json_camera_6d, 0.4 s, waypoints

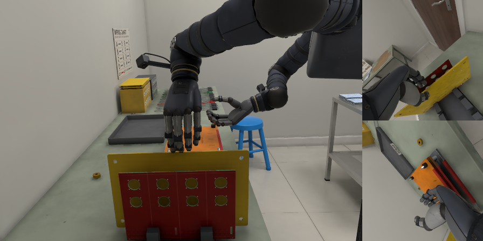R 113 -51 1044, -96 -26 -14, -29 82 49, 40, tips 15 20 124, 21 75 125, 4 74 125, -13 75 122, -28 77 110. L -9 49 633, 5 96 29, 15 -30 94, 17, tips 15 -31 124, 21 -63 126, 4 -63 126, -12 -63 122, -28 -65 109. Base. Camera 448, -5 -96 -29
{"right": {"position": [0.113, -0.051, 1.044], "rotation": [0.009, -0.511, 0.860, -0.294, 0.820, 0.491], "gripper": 0.040, "thumb": [0.015, 0.020, 0.124], "index": [0.021, 0.075, 0.125], "middle": [0.004, 0.074, 0.125], "ring": [-0.013, 0.075, 0.122], "little": [-0.028, 0.077, 0.110]}, "left": {"position": [-0.009, 0.049, 0.633], "rotation": [-0.987, 0.006, 0.162, 0.153, -0.297, 0.943], "gripper": 0.017, "thumb": [0.015, -0.031, 0.124], "index": [0.021, -0.063, 0.126], "middle": [0.004, -0.063, 0.126], "ring": [-0.012, -0.063, 0.122], "little": [-0.028, -0.065, 0.109]}, "base": [0.000, 0.000, 0.000]}

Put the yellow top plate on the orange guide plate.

{"right": {"position": [0.103, -0.027, 1.009], "rotation": [0.009, -0.511, 0.860, -0.292, 0.821, 0.491], "gripper": 0.040, "thumb": [0.015, 0.019, 0.124], "index": [0.021, 0.075, 0.125], "middle": [0.004, 0.074, 0.126], "ring": [-0.013, 0.075, 0.122], "little": [-0.028, 0.078, 0.109]}, "left": {"position": [-0.008, 0.083, 0.642], "rotation": [-0.988, 0.007, 0.157, 0.148, -0.298, 0.943], "gripper": 0.006, "thumb": [0.015, -0.035, 0.124], "index": [0.021, -0.056, 0.125], "middle": [0.004, -0.057, 0.125], "ring": [-0.012, -0.057, 0.122], "little": [-0.028, -0.060, 0.109]}, "base": [0.000, 0.000, -0.001]}
